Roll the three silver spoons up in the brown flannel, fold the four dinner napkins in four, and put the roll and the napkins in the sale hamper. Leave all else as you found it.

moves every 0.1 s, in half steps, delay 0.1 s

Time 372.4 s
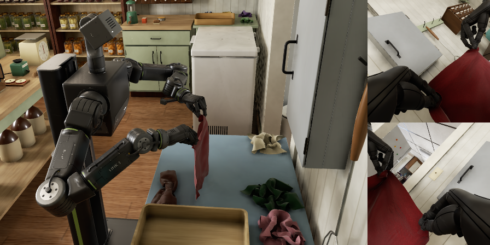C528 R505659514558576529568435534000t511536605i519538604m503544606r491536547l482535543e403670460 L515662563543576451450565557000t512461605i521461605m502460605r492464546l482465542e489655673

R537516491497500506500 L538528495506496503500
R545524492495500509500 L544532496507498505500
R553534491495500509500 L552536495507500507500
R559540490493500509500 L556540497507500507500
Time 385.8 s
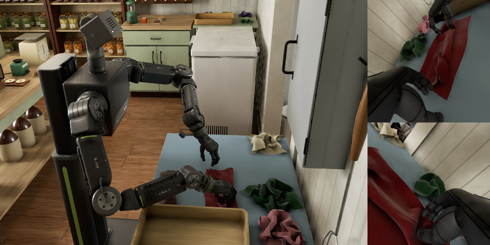C528 R535725517527596506594472522020t513523604i520555605m506556605r492533555l482533550e433692480 L522721575501600499426502567039t513486605i520435606m505435605r492466556l482467550e494656664

L509484461487530490500t500494499i500504499m500503499r500500499
L508484455484534488500t500495500i500505500m500505500r500500501
L508484455482536486500t500495500i500505500r500500501e510488485
L504488457482536486500t500497500i500504500m500504500e510488485
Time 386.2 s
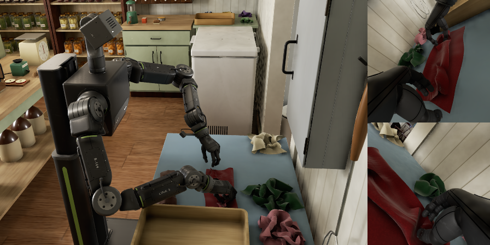C528 R535725517527596506594472522020t513523604i520555605m506556605r492533555l482533550e433692480 L524719570505600493436509576031t513482604i520439605m505438605r492466555l482467550e495655662

L503492461484534488500t500497500i500504500m500505500e508492485
L498500466485530490500t500496499m500502499r500500499e504504487
L494510471485526492500t500499500m500501500e500514488
L493520477485520494500t500498500m500501500e499520490
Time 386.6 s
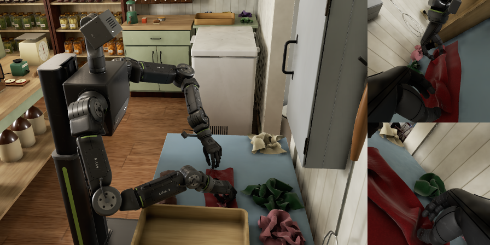C528 R535725517527596506594472522020t513523604i520555605m506556605r492533555l482533550e433692480 L525718563510598483452519585022t513478604i520443605m505443605r492466556l482467550e496654660

L494526483487514494500t500494499i500503499m500503500r500500499e497524490
L494526489t500501500i500501500m500499500r500500501e495526493
L495524495t500501500m500501500
L496520499498502498500
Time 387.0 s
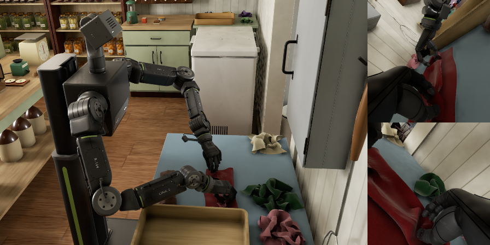C528 R535725517527596506594472522020t513523604i520555605m506556605r492533555l482533550e433692480 L524721560511596476460527588017t513474604i520446605m505444605r492466555l482467550e496657659

L498518500i500499500
L498514500
L498510500
L498506500
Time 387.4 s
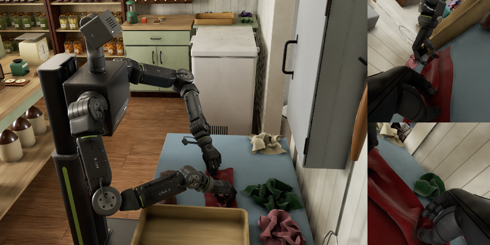C528 R535725517527596506594472522020t513523604i520555605m506556605r492533555l482533550e433692480 L524724559511596475461528588019t513476604i520444605m505445605r492466556l482467550e495660658

hold
hold
Lm501499501
hold
hold
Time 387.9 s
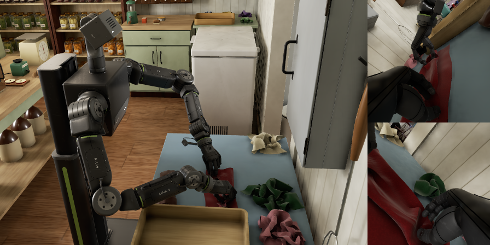C528 R535725517527596506594472522020t513523604i520555605m506556605r492533555l482533550e433692480 L524725559511596475461528588020t513476604i520444605m505445605r492466556l482467550e495660658

hold
R496500501499500504500 L498500502
R494500501497502508500 L499500504
R490502501496502515500 L497500506m499500500
R486502502496504519500 L497500508
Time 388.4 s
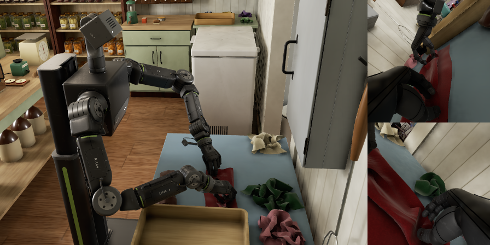C528 R535725517525597506594474522020t513523604i520555605m506556605r492533555l482533550e433692480 L524725559511596475461528588020t513476604i520444605m506444606r492466556l482467550e495660658

R482502502495504523500 L497500508m499501500
R480502505495504527500 L497500508t500501501
R478502505494504529500 L497500510
R476500503494506529500t499496500i500502500m500501500 L497500510
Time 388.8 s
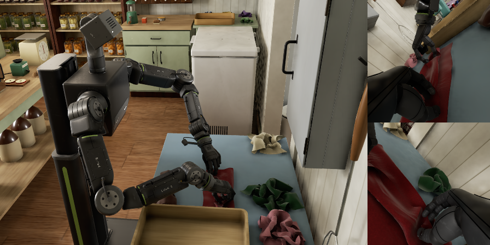C528 R533726517515599503597485521019t513524604i520555605m506556605r492533555l482533550e435691480 L524725560511596475461528588019t513476604i520444605m505445605r492466556l482467550e494660659

R472500502494506531500 L497500510t499503501
R470496502494506533500t499494500i500503500m500502500 L497500510t499503500
R466496502494504535500t500497500e529478492 L497500510500502500500t499504500
R464492501494504535500i500502500m500502500e530470484 L499500510
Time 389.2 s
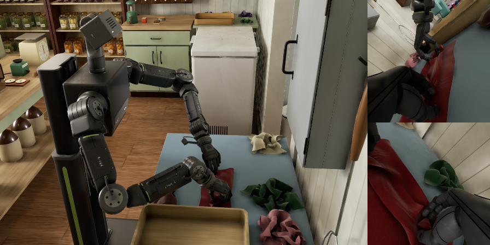C528 R528726517499600500598501518024t512520604i520557605m506557605r492533555l482533550e439690480 L524725562511596475461528588018t513475605i520444605m505445606r492466556l482467550e494660660

R464494499494504531500m500502500e528466480 L499500508
R467494498495504527500i500501500e522470483 L499500506t500504501
R478496499
hold
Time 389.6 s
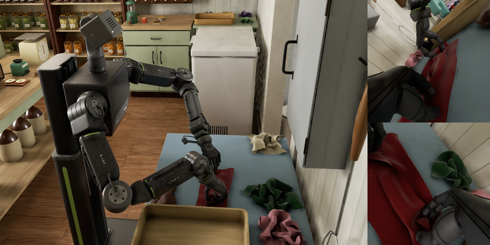C528 R523725517482598497597518516028t512519604i520559605m506559605r492533555l482533550e443686477 L524725563511596475462528588019t512476604i520444605m505445605r492466556l482467550e494659661

R494498499499500504500
hold
hold
hold
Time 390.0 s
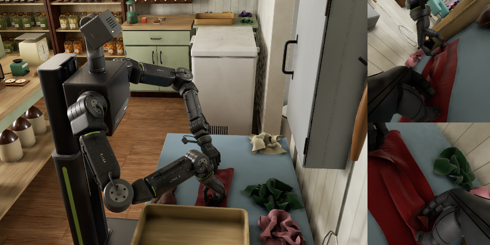C528 R521725517478597496596522515028t512519604i520560605m506560605r492533555l482533550e443684477 L524725563511596475462528588020t512477605i520444605m505445605r492466556l482467550e494659661

R503496504499500506500
R504492503500502512500e527490507
R503492504500502514500e529486504
R498494502499502510500t501499500i500501500m500501500e522482497
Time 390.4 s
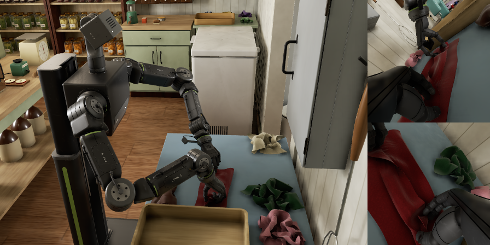C528 R521725517475597496596526515028t512519604i520560605m506560605r492533555l482533550e445684477 L524725563511596475462528588020t512477605i520444605m505445605r492466556l482467550e494659661

R492496503499502506500
R488496502499502504500t500499500e507486491
R482498502499502504500e503486490 Lt501504500
R478498503t500499500i500501500m500501500e498486486
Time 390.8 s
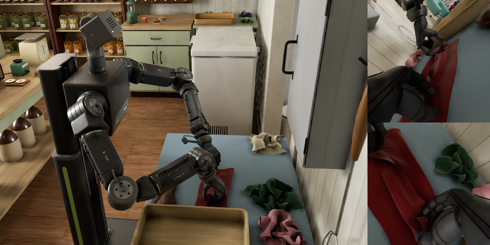C528 R521724517471596496595529513030t513518604i520561605m506561605r492533555l482533550e447682476 L524725563511596475462528588020t512477605i520444605m505445605r492466556l482467550e494659661

R474498503500502502500e492488485
R468498504500502502500e488490483
R462498505500504502500e485484478
R460498503e487478476 Lt500503501
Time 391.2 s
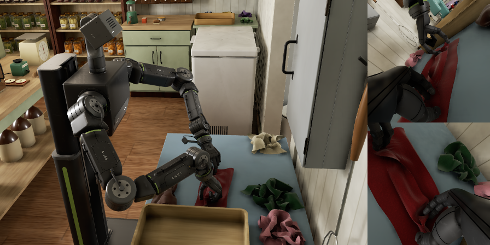C528 R517724518470595496594531512031t513518604i520561605m506562605r492533555l482533550e446680474 L524725563511596475462528588020t513478604i520444605m505445605r492466556l482467550e494659661

R468498502e489480479
hold
hold
hold
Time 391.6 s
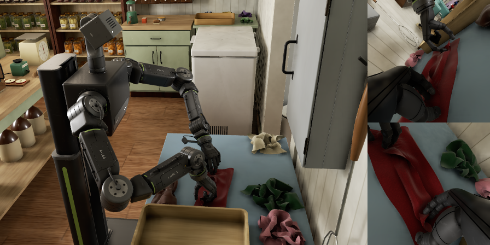C528 R512724518469595496594531511031t513517604i520562605m506562605r492533555l482533550e444677471 L524725563511596475462528588020t513477604i520444605m505445605r492466556l482467550e494659661

hold
R496500499500498500500
R492500497500496500500e499488490
R487500494500494500500e496480484
R483498490500490500500e493476481 Lt500502501
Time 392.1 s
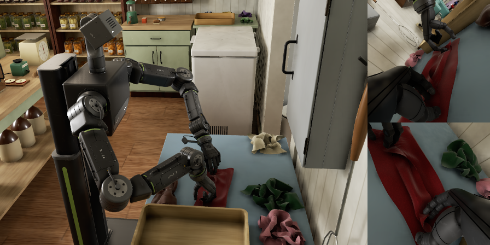C528 R512724518469595496594531512031t513517604i520562605m506562605r492533555l482533550e444676470 L524725563511596475462528588020t513477604i520444605m505445605r492466556l482467550e494659661

R480498488500488500500e489476479
R478498487500486500500e487474477
R476500487500486500500e487472477
R476500487500486500500e485472478 Lt500503500
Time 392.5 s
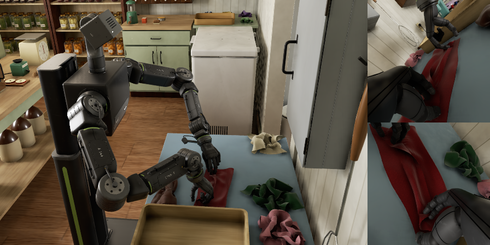C528 R509724516469595494593531518031t513517604i520562605m506562605r492533555l482533550e442672467 L524725563511596475462528588020t513477605i520444605m505445605r492466556l482467550e494659661

R476500487500488500500
R478500487500488500500 Lm501499500
R482500488500490500500
R485500492500492500500
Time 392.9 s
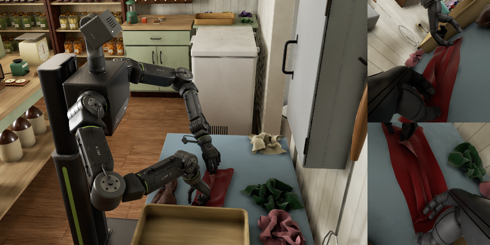C528 R506724513470595492592531524031t513517604i520562605m506562605r492533555l482533550e440669464 L524725563511596475462527588020t513477604i520444605m505444606r492466556l482467550e494659661

hold
hold
hold
hold
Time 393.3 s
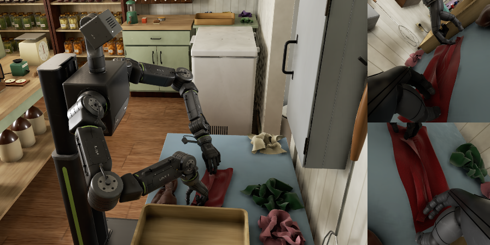C528 R504724513470595491591531527031t513517604i520562605m506562605r492533555l482533550e438668462 L524725563511596475462527588021t513477604i520444605m506444606r492466556l482467550e494659661

R498488500
R498480500 Lt500502500
R498470500i499499500
R500466502
R507464507i499500500e516484498
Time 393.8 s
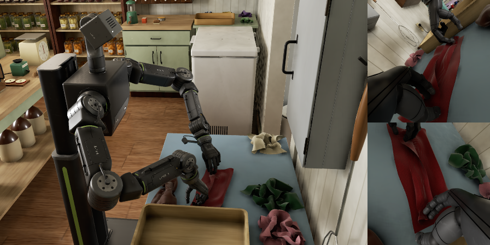C528 R504722512470595492591531527031t513517604i520562605m506562605r492533555l482533550e438667462 L524725563511596475462527588021t513477604i520444605m506444606r492466556l482467550e494659661

R518464514500502498500i501500500e529480502 Lt500502501
R531466524500504500500e546480510
R545468534500508500500e559482519
R554474541500510500500e568484527
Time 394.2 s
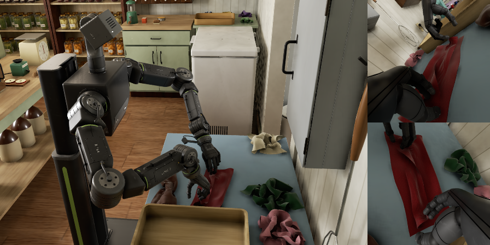C528 R506717514470595492592531526031t513517604i520561605m506562605r492533555l482533550e441664462 L524725563511596475462527588021t512477604i520444605m506444606r492466556l482467550e494659661

R556480545500510500500e571486533
R555488547500510498500e569484535
R551496550500510498500e567484538
R549504550500510498500e565480538
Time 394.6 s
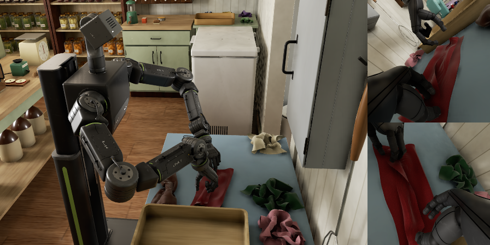C528 R515714520470595493593531521031t513517604i520561605m506562605r492533555l482533550e451662466 L524725563511596475462527588021t513477605i520444605m506444606r492466556l482467550e494659661

R547508548500510500500e562484540
R542510543500510500500e553486537
R533510534e543490533 Lt500502500
R521506523
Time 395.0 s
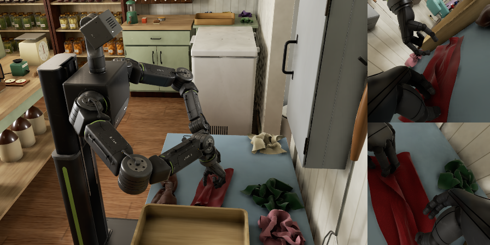C528 R522715528469595495594531516031t513517604i520561605m506562605r492533555l482533550e461659472 L524725563511596475462527588020t513477605i520444605m506444606r492466556l482467550e494659661

R510504513500502498500
hold
hold
hold
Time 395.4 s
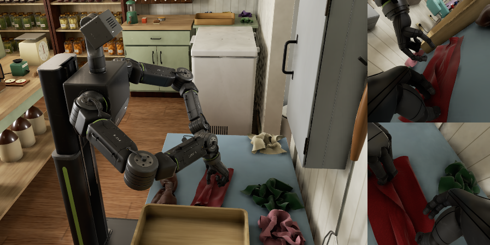C528 R525716530469595495594531515031t513517604i520561605m506562605r492533555l482533550e464658475 L524725563511596475462528588020t513477604i520444605m506444606r492466556l482467550e494659661

hold
hold
R498498498
hold
hold
Lt500502501
R500500500
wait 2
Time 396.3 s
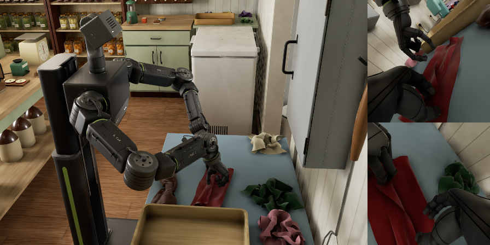C528 R525716530470595495594531515031t513517604i520561605m506562605r492533555l482533550e464658474 L524725563511596475462528588020t513477605i520444605m506444606r492466556l482467550e494659661

hold
R493496493501498496500 L498494500
R486494484501494490500t500501500i499499500m500499500 L498488500
R476490473502490484500t500500501i499500500 L498482500t500502500
R470488468503486479500t500501500 L498476500500498500500
R467488462505484477500t500500501 L498476500500496502500t500500499
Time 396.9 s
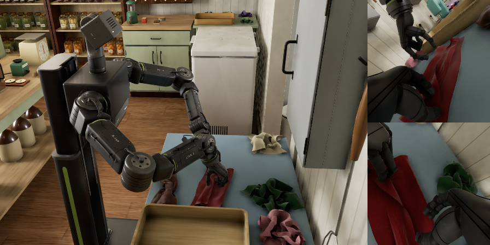C528 R524715528473596495595527517030t513518604i520561605m506561605r492533555l482533550e461658472 L524724563511596475462527588022t513478605i520444605m506444606r492466556l482467550e494658662

R464488458507482475500t500501500 L500478502502492502500i500499500m500499500
R464490458507482475500 L501480504504486503500
R463492461507482477500i501499500 L501482506504478503500t500501500i500498500m500498500
R463494464507482479500 L501482508507470505500
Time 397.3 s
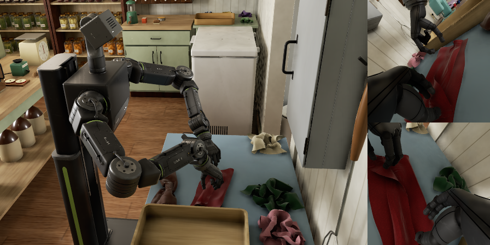C528 R519714522486599496596514526030t513518605i519561605m506561605r492533555l482533550e451657464 L524721563511596476459526587022t513478604i520444605m506443606r492466556l482467550e494657662

R463498466508480481500t500501500i501500500 L503482508509464505500t500502500i500498500m500498500
R464502468508480481500i500499500m500499500 L503482508509462507500
R464504468508480481500m499500500 L503486508509460507500t500502500i500498500m500498500
R464506470508480483500m500499500 L503488510509460507500
